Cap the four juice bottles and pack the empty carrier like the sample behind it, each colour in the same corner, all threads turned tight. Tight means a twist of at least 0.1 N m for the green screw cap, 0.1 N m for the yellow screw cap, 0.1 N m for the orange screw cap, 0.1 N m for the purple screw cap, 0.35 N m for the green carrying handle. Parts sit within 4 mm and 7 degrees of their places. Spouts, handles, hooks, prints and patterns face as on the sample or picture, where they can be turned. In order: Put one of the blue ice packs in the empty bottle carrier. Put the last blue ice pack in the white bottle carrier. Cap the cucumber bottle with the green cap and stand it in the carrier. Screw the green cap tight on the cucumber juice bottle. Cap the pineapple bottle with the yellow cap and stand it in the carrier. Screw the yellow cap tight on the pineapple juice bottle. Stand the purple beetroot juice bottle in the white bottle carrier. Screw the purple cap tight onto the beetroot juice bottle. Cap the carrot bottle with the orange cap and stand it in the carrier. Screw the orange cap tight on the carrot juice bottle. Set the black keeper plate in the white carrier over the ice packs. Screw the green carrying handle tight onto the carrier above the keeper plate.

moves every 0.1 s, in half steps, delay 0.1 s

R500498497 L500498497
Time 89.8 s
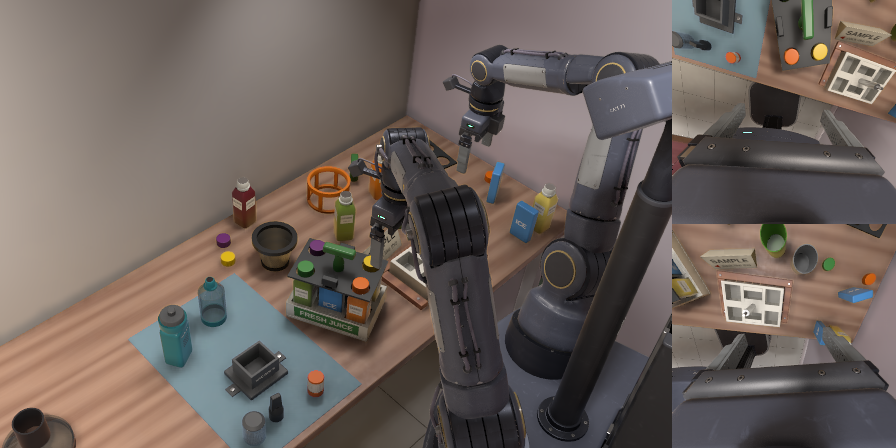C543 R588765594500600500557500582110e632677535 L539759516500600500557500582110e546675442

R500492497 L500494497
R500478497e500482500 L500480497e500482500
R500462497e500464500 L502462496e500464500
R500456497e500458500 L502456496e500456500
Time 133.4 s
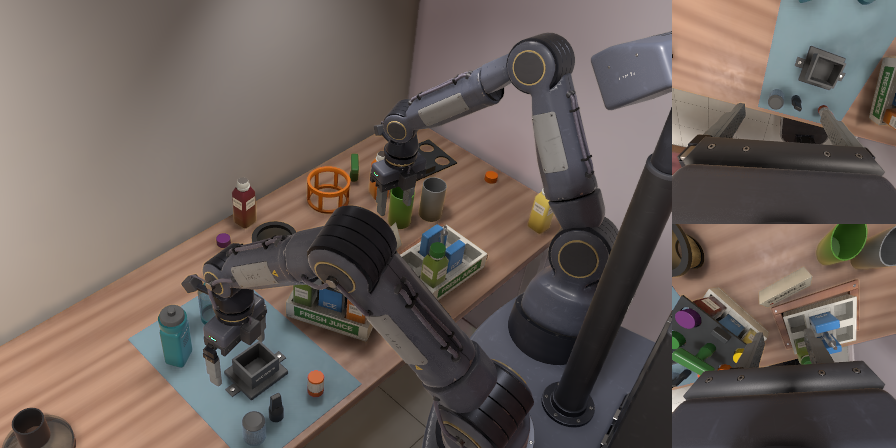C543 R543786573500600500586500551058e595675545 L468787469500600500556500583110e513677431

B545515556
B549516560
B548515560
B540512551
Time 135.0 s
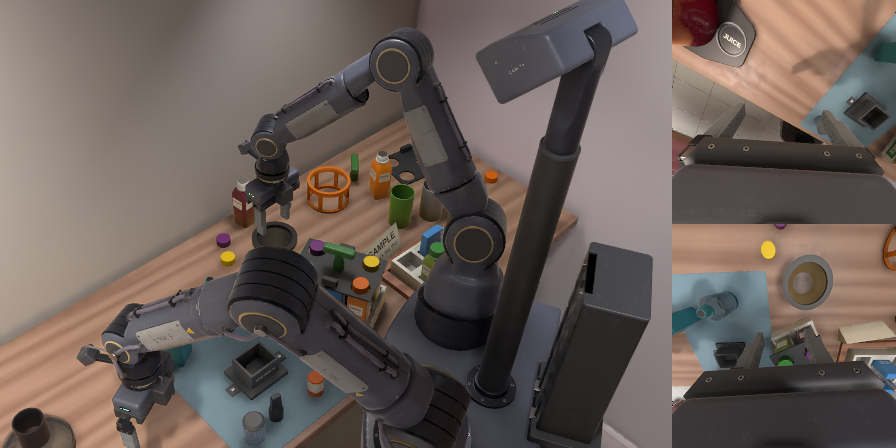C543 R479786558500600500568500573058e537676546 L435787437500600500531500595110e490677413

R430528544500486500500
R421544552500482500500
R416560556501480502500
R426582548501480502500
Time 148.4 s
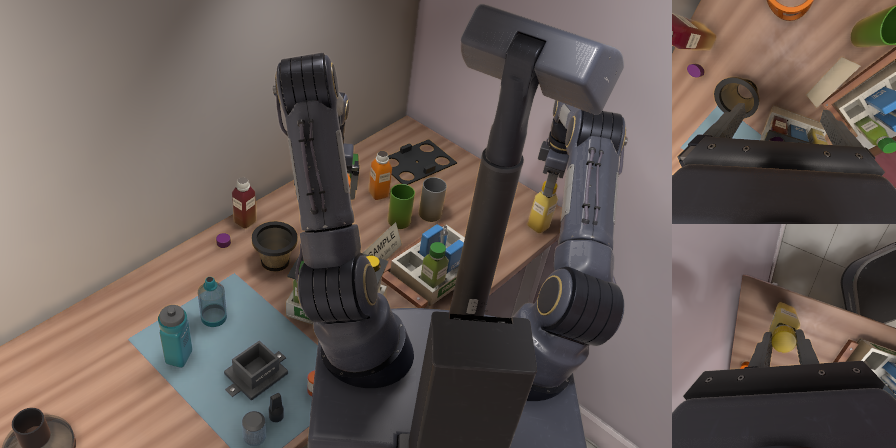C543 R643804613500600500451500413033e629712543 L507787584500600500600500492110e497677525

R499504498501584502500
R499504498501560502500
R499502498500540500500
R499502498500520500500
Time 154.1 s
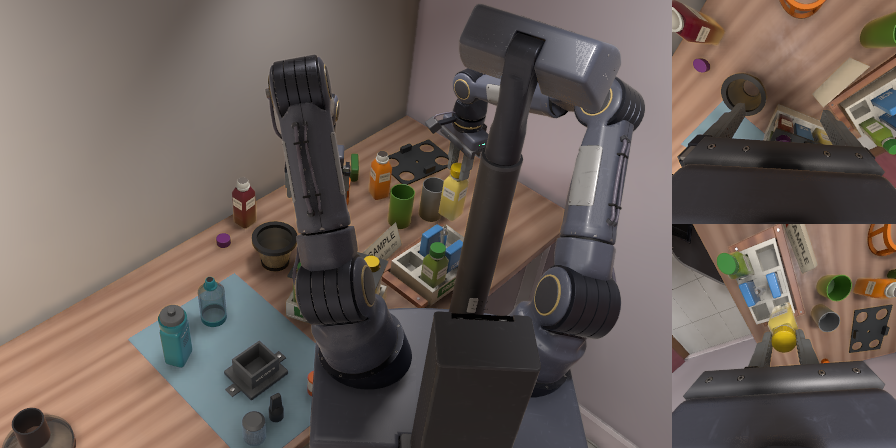C543 R580774590500600501451499587033e626688531 L502787583500600500600500496110e494677524

hold
hold
R502510496500502500500
R502524496500506500500
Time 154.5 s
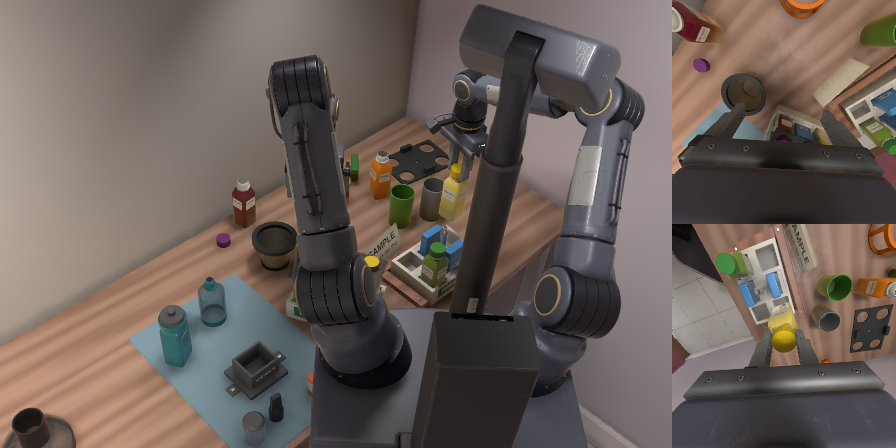C543 R580774590500600501451499587033e626688531 L502787583500600500600500496110e494677524

R503538495500508500500
R503546495500508500500
R502546496
R500544497500502500500e500524518
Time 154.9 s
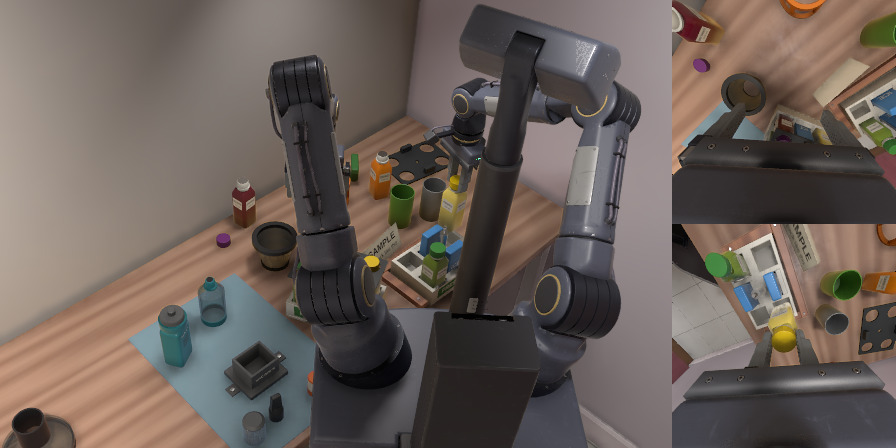C543 R581783589500600500456500590033e626690533 L502787583500600500600500496110e494677524

R500534497500502500500e501522517
R500526497
R500524497
R502524499
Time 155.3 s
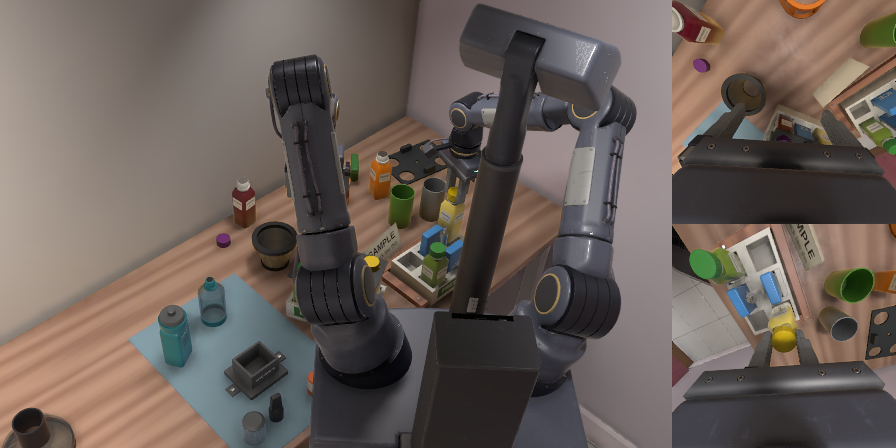C543 R581791589500600500456500590033e626694536 L502787583500600500600500496110e494677524

R502526499
R500528497
R500528497
R500526497
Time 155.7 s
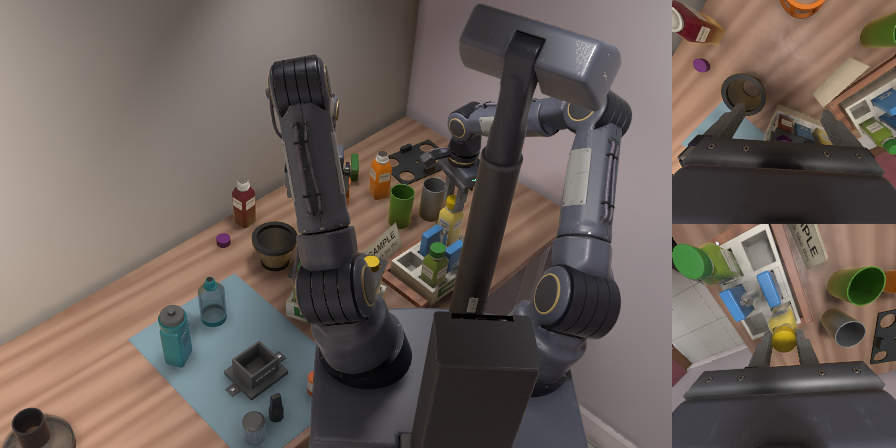C543 R581797589500600500457500590033e625697538 L502787583500600500600500496110e494677524

R502520499
R502514499
R500510497
R500508497500504500500
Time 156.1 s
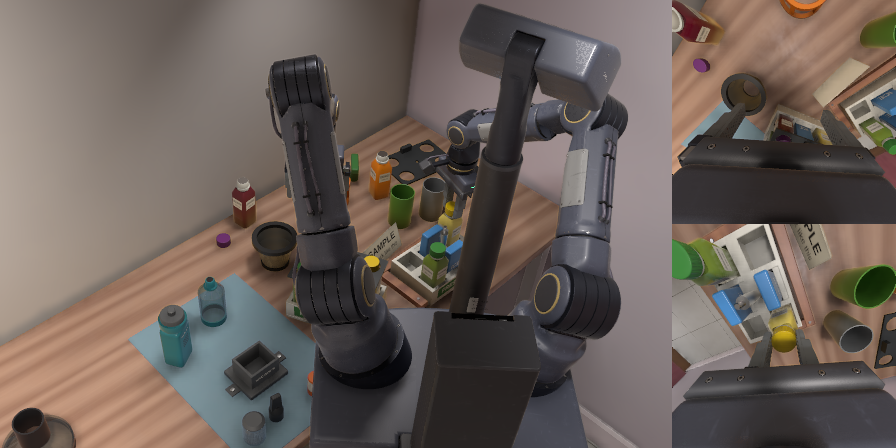C543 R581802589500600500457500590033e625699540 L502787583500600500600500496110e494677524

R500506497500522500500
R502506499500544500500
R500506497500572500500
R500506497500594500500
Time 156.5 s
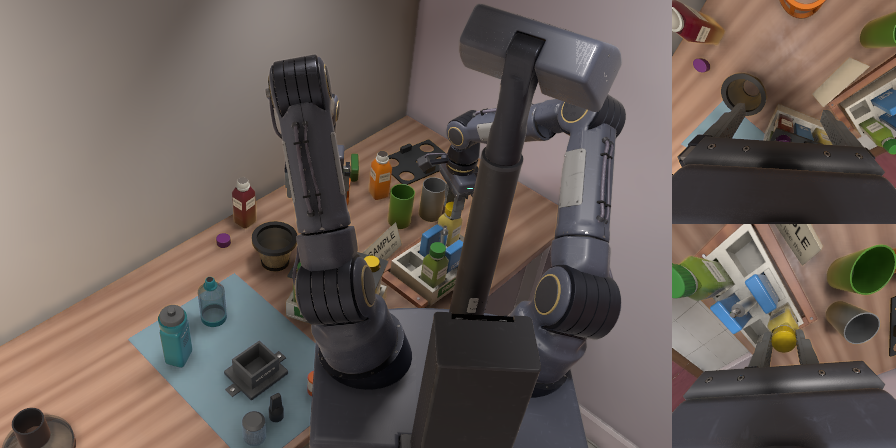C543 R581802589500600500479500598033e623699540 L502787583500600500600500496110e494677524

R500506497500602500500
R500504497500604500500
R500504497500604500500
R500504497500606500500
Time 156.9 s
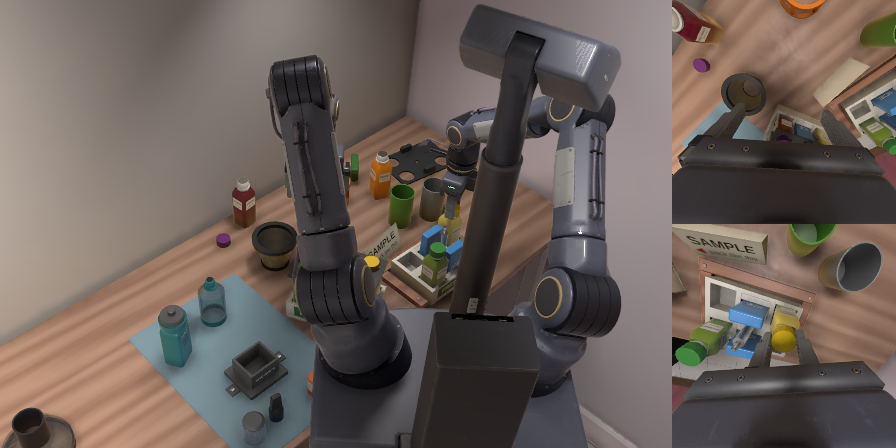C543 R581802589500600500551500586033e618695538 L502787583500600500600500496110e494677524

R500504497500606500500
R500504497500602500500
R500504497500604500500
R500504497500604500500
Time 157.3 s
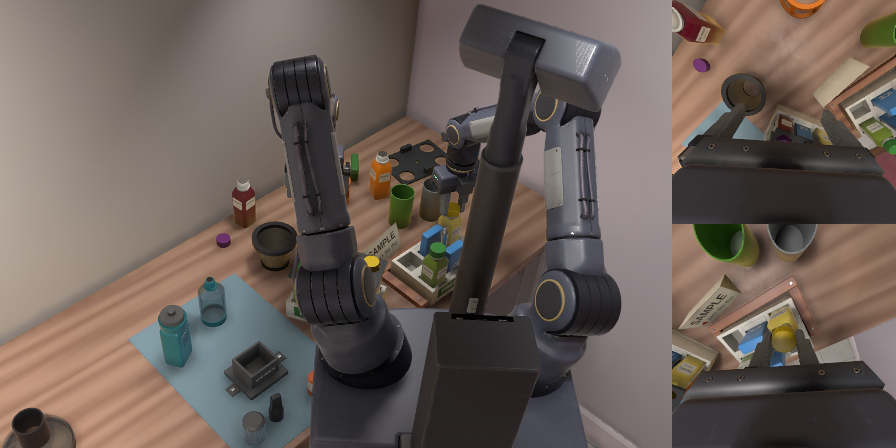C543 R581802589500600500597500525033e610693537 L502787583500600500600500496110e494677524

R500504497501604502500
R500504497501604502500
R500504497500604500500
R500504497500602500500
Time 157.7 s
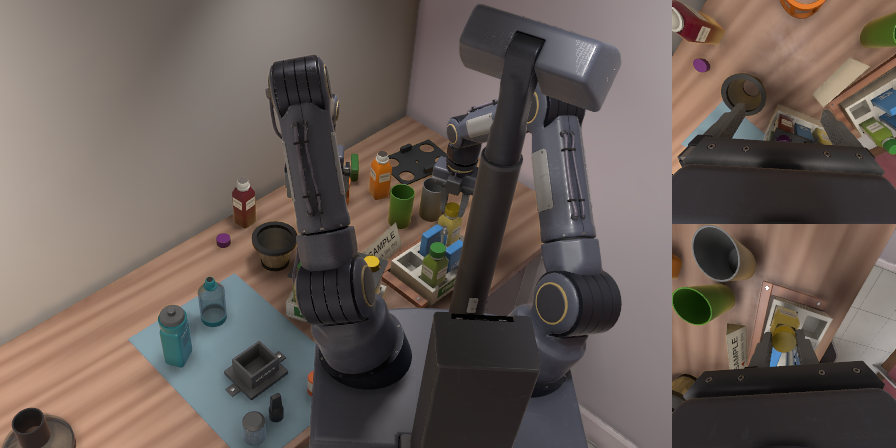C543 R581802589500600500586500450033e603691535 L502787583500600500600500496110e494677524

R500502497500594500500
R500502497501578502500e477504498
R499502498501560502500
R500502497500548500500
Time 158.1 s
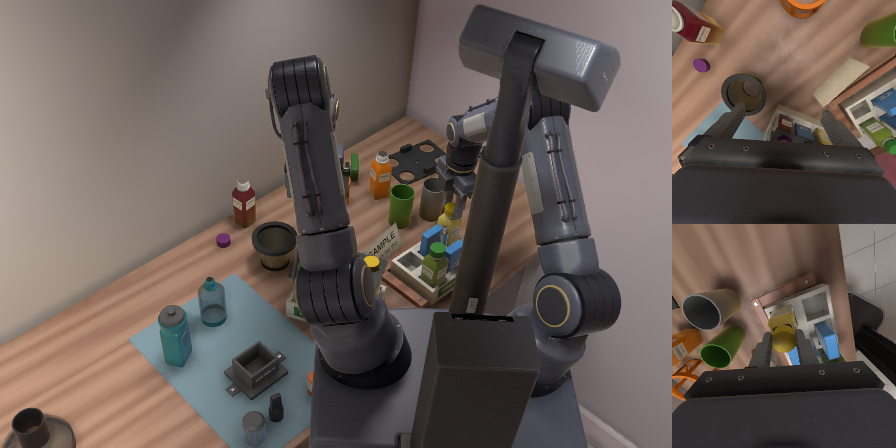C543 R581802589500600500539500408033e596690533 L502787583500600500600500496110e494677524

R500502497500536500500
R502502499500532500500
R502502499500530500500
R502502499503528500500
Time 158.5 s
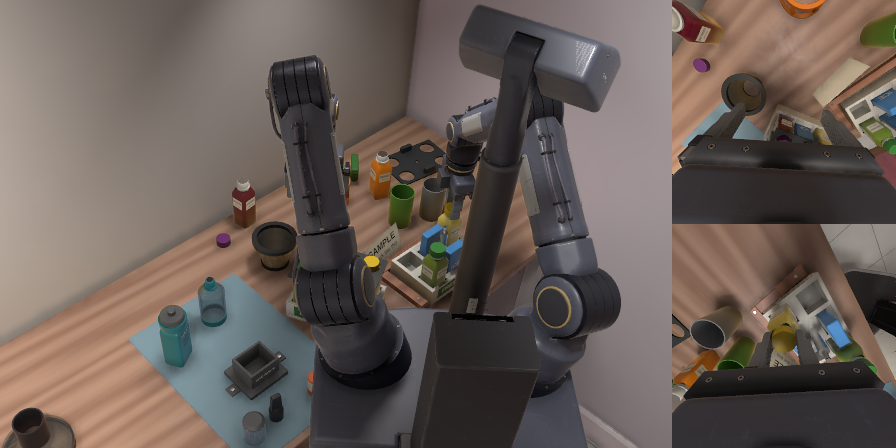C543 R581802589500600500514500401033e593690532 L502787583500600500600500496110e494677524

R502498499500490500500
hold
hold
hold
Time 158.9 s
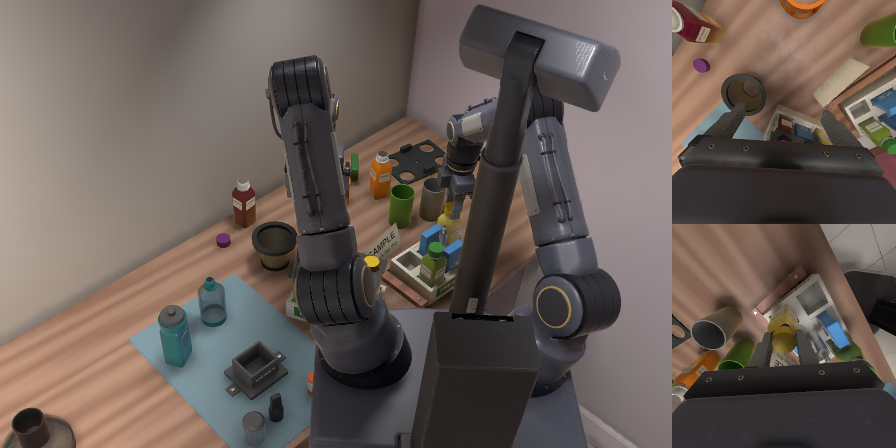C543 R581802589500600500516500401033e593690533 L502787583500600500600500496110e494677524

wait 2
R500498497500500500525 L488500507503498500470
L471504518506494501500
L448510532506488501500
L430514544506484501500
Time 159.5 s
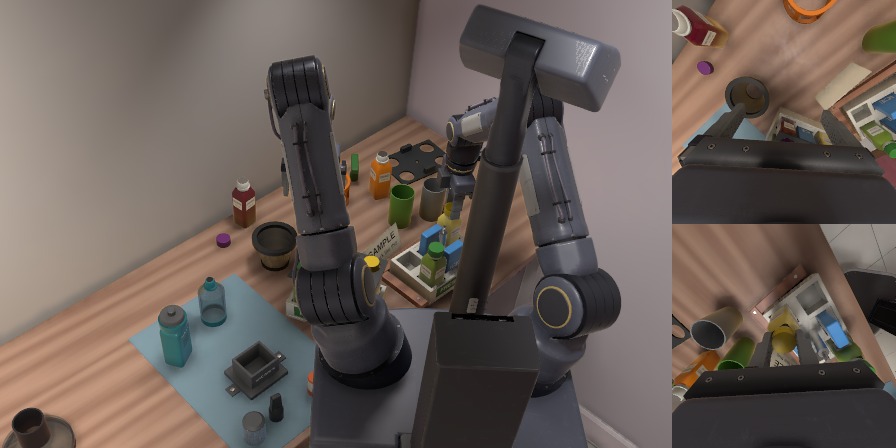C543 R581802589500600500516500401035e593690532 L499788585500600502600500498110e493678524

R502498499 L412516554506480501500
R502494499 L400518561506474501500
R504486499 L397520564506474501500
R513478497501498502500 L400518561507476502500
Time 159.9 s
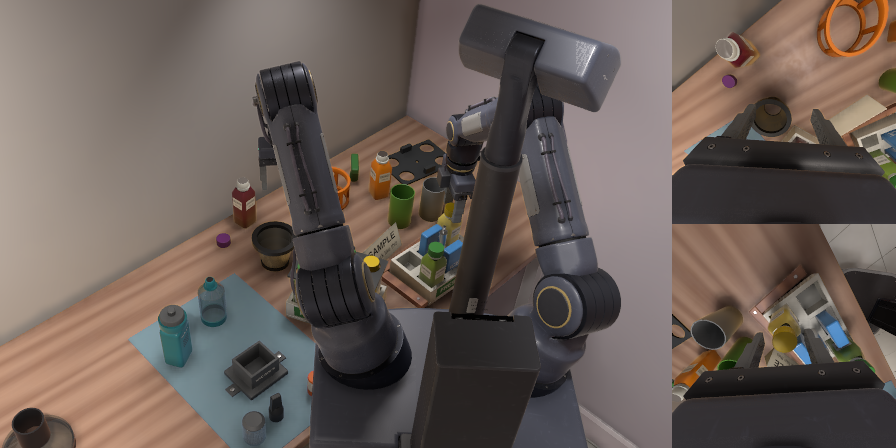C543 R581802589500600500516500401058e593690532 L481791597499600505599500514080e488686531

R539466497501486502500 L411516555507478502500
R567458500500468500500 L429512543507484502500
R594460501500446500500 L456506528507492502500
R617468500500430500500 L473502517507498502500
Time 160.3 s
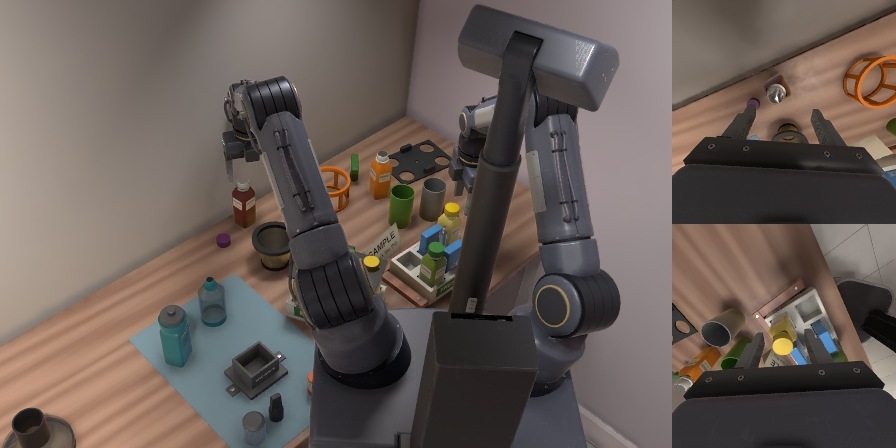C543 R589795589500600500528500404058e600686530 L461796609497600509596500529080e481698538

R627474500500422500500 L488500507508500504500
R624480500500422500500 L495498504
R609484501500434500500 L500496500504500502500
R588486500499454498500 L502498499
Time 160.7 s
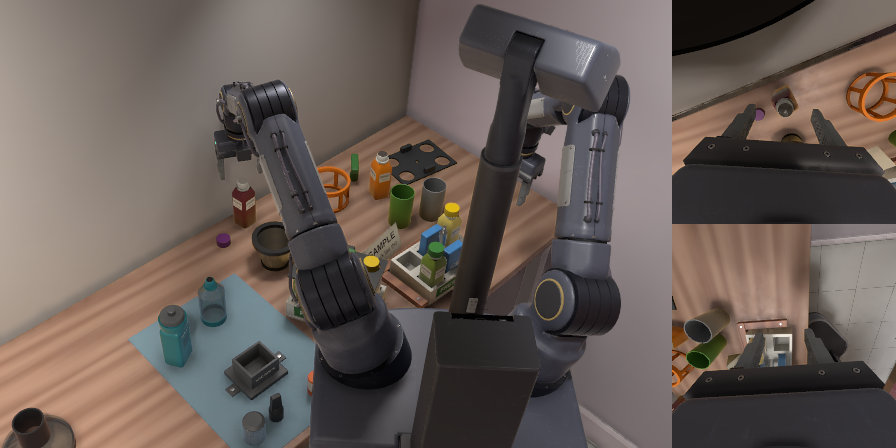C543 R615789589500600500575501434058e620682527 L457796612496599513595500530080e480699538

R557490500502476499500
R533494499
R514496499
R506498498499500498500
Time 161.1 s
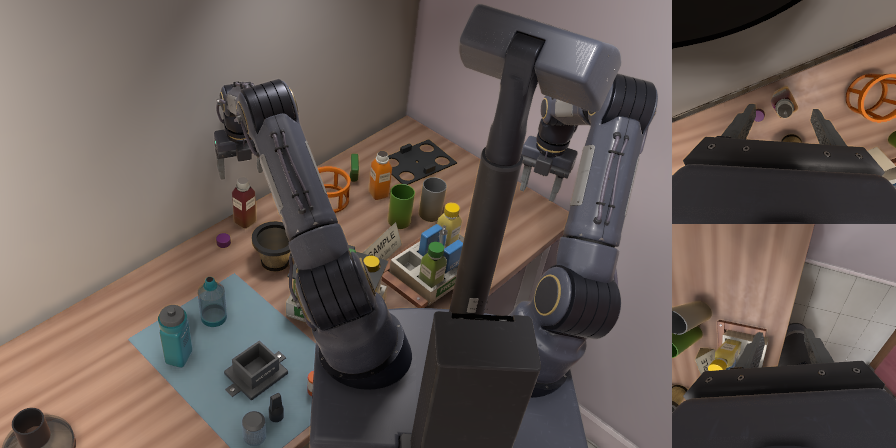C543 R628787590500600501588501452058e629683525 L457796612495599514595500530080e480699538

hold
hold
hold
hold
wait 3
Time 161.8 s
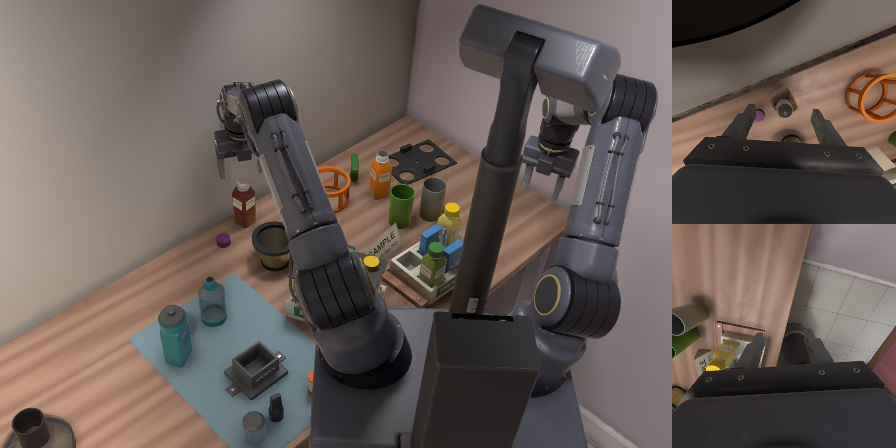C543 R629787590500600500588500452058e629683526 L457796612495599514595500530080e480699538

L503506497
L505516496
L505524496
L502524496
L500520497
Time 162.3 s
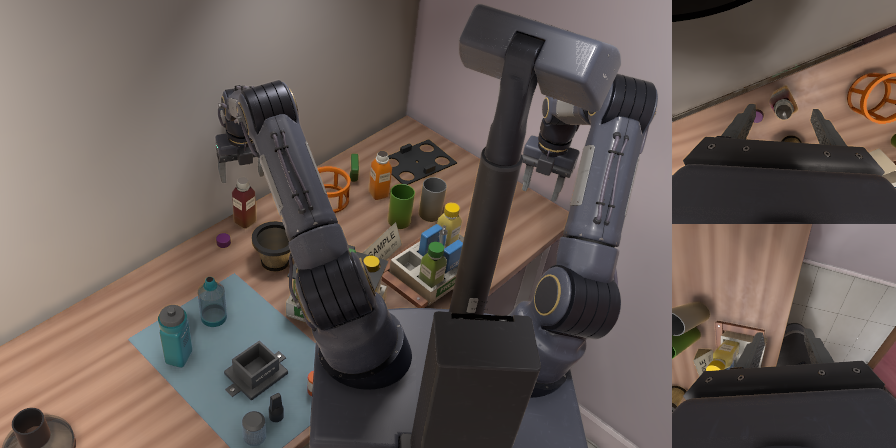C543 R629787590500600500588500452058e629683526 L458799612495599514595500530080e480700539

L502514499
L502510499
L502508499
hold
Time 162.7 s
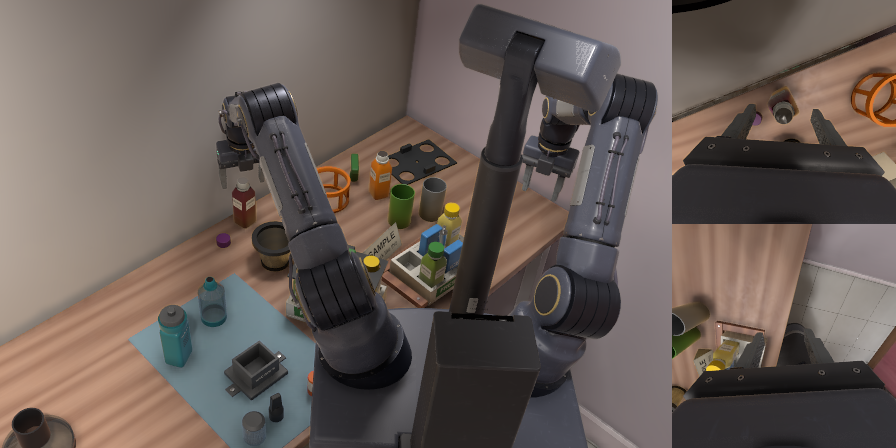C543 R629787590500600500588500452058e629683526 L458803612495599514595500530080e480702540

hold
L500498497
hold
L500498497500500500460
L500498497500500500460
L500498497500500500460
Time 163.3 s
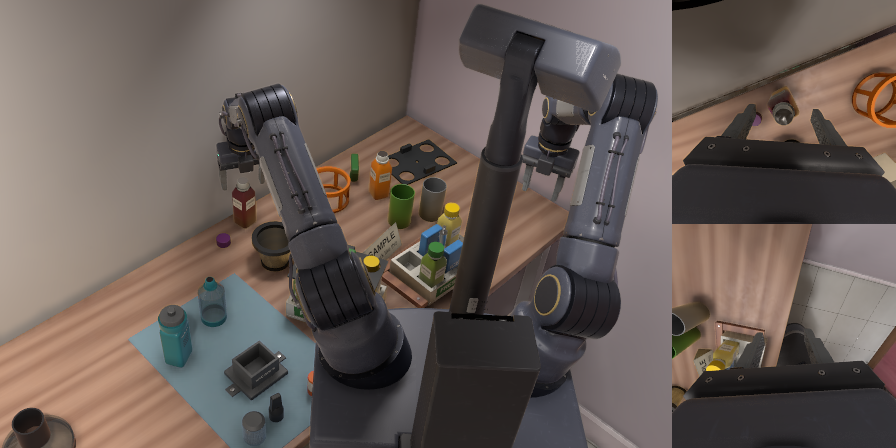C543 R629787590500600500588500452058e629683526 L458804612495599514595500530080e479703540

L502498499500500500460
L502498499500500500465
hold
L500498497
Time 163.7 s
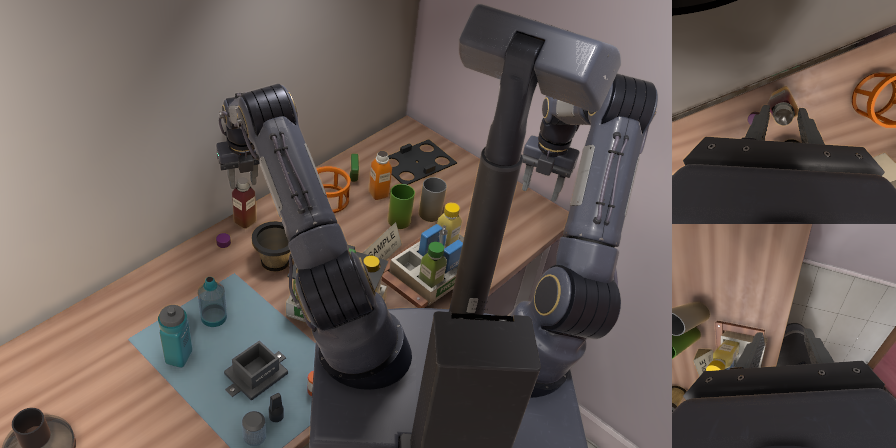C543 R629787590500600500588500452058e629683526 L458804612495599514595500530040e480703540

hold
hold
hold
L500496497500500500495
L499494496
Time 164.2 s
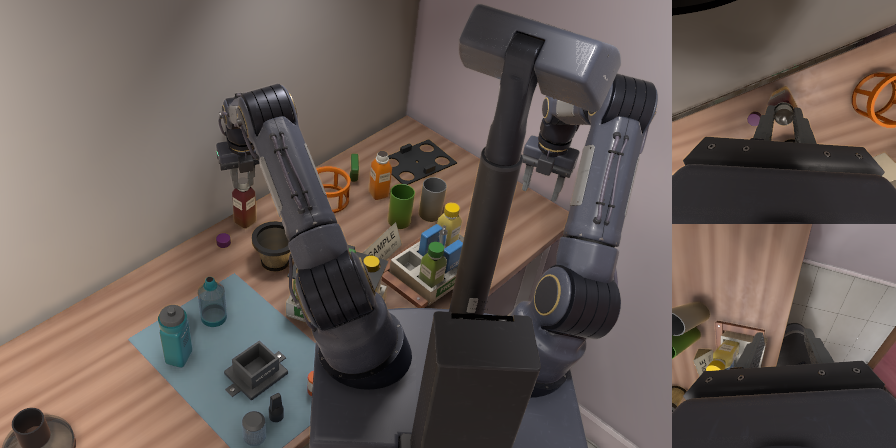C543 R629787590500600500588500452058e629683526 L458804612496599514595500530026e479703540

L501492494
L501492489
L500494484
L500498484
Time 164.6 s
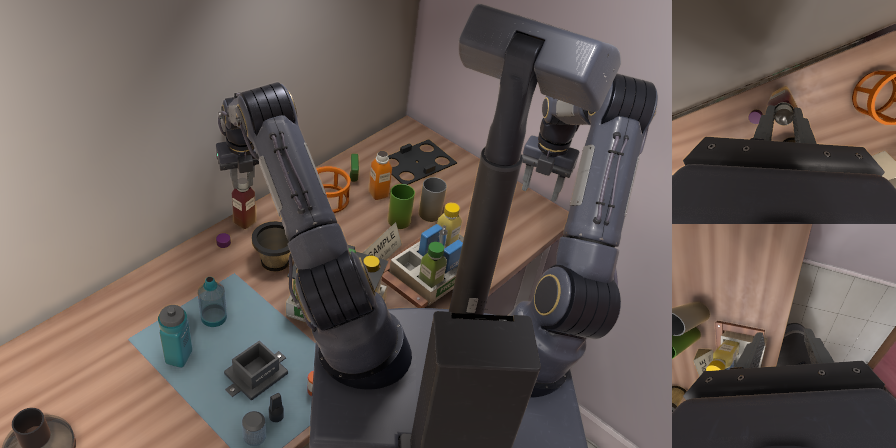C543 R629787590500600500588500452058e629683525 L458803610496599514595500530026e479702540

L499500486
L500500490
L501500494
hold
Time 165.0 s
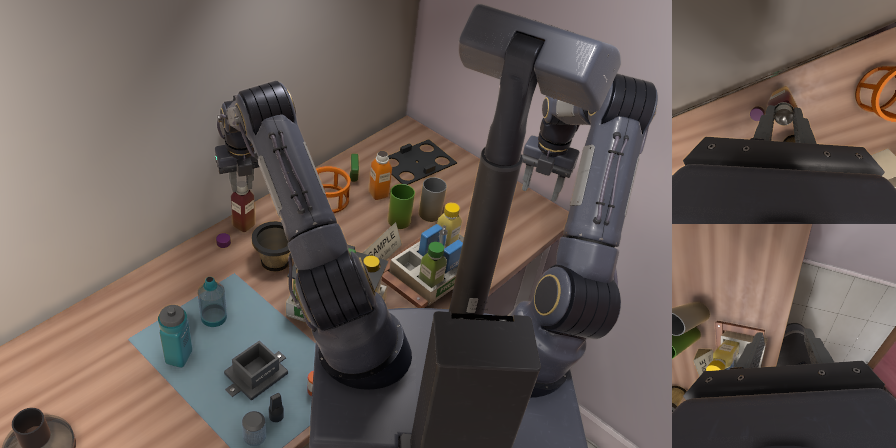C543 R629787590500600500588500452058e629683525 L458804608496599514595500530026e479700538

hold
L502498499500500500540
L502498499500500500540
L500498497500500500540
L500496497501500502540
